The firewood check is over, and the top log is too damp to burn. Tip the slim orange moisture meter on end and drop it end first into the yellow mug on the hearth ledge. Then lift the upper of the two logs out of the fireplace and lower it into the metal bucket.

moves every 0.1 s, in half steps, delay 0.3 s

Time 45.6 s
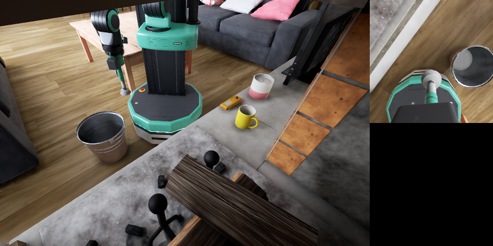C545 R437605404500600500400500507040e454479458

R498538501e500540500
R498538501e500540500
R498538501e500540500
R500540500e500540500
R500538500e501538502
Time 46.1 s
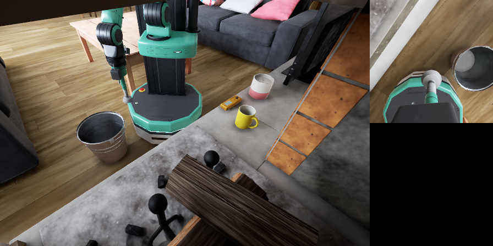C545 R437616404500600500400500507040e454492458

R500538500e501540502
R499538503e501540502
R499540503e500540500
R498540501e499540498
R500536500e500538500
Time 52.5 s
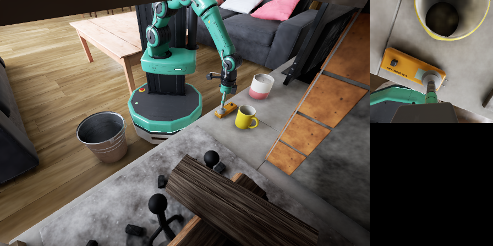C545 R550645422500600500466500406000e505524461

R500476500500500500500
R502444499495498494500
R502422499489494487500
R502414499482490480500
R504418498478488477500
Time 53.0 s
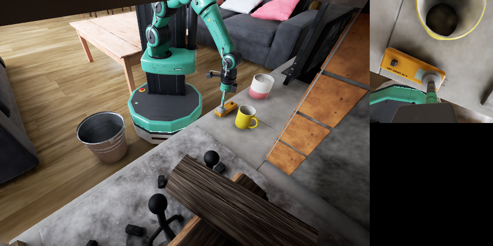C545 R550642422500600499466499406000e505523461

R510426493475484476500
R517434485476482478500
R525442479475478481500
R532450474474476483500
R537456471473476486500
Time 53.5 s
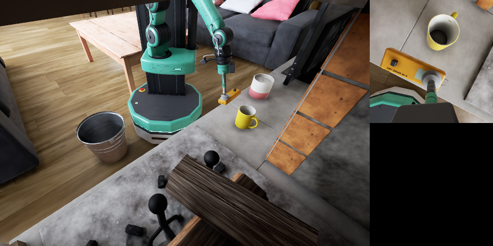C545 R551621421521596482476487404000e490509474

R541458469474476488500
R543462469473474491500
R544466466472474491500
R544468466472476491500
R544470466472476491500
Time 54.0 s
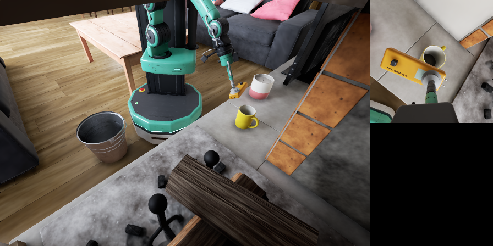C545 R560608415539586466493466406000e484506480

R542472467471476494500
R536474469469478495500
R533476476467478496500
R529478477467478496500
R524482482468480498500e504500498
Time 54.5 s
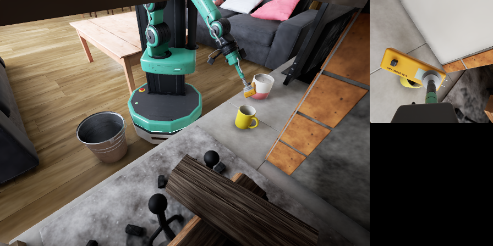C545 R572599406554571454512440421000e485507479

R521486483468482498500e503500496
R515488486466482499500e502504499
R511492490464482499500e500506500
R506490495464484499500e500506500
R504492498464486499500e502506499
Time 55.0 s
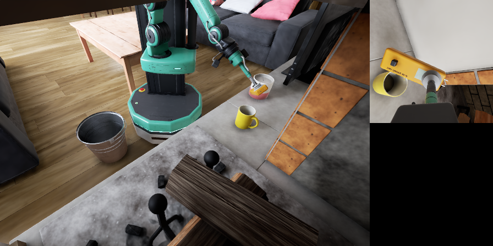C545 R577594402563556446522421443000e487507478

R501496502465486501500
R497500504463488502500
R494500505463490502500
R490502507463490502500
R491502509461490503500
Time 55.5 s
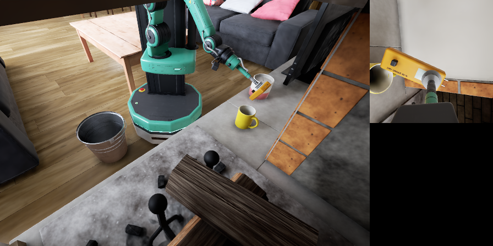C545 R578592401572535440528406479000e488510477

R491502509461492503500
R489502510461494503500
R489502510461496503500
R490504507463496502500
R492502506468498502500
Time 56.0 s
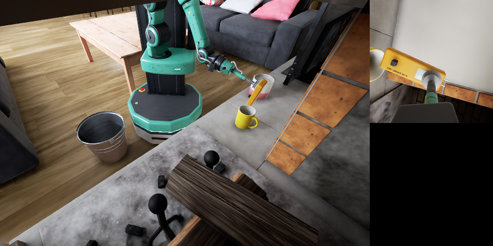C545 R575592404576515437531406514000e491515474

R494500505476500500500
R497500504487500500500
R500500500494500501500
hold
hold
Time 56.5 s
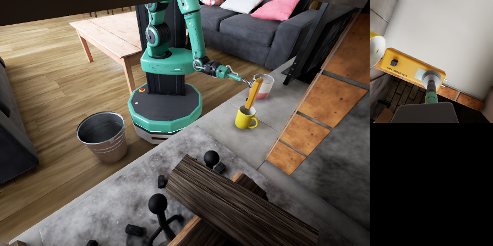C545 R573593406576500436532413537000e495520471

hold
hold
R502502499
R504504498
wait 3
R498510501
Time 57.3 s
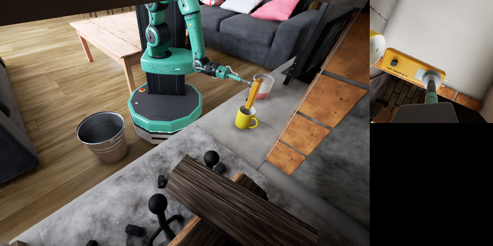C545 R573593406576500436532413538000e496521471

R497524504501500497500
R497546504
R500564500
R499574498
R499576498
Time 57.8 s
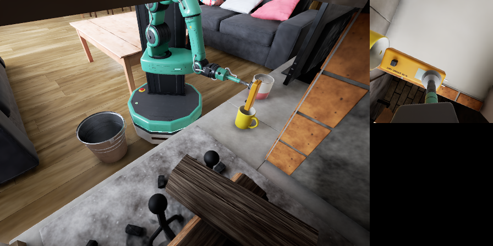C545 R573596406577499436531413538000e497523470

R500568500
R502558499
R502540499
R500528500501500502530
R502512499
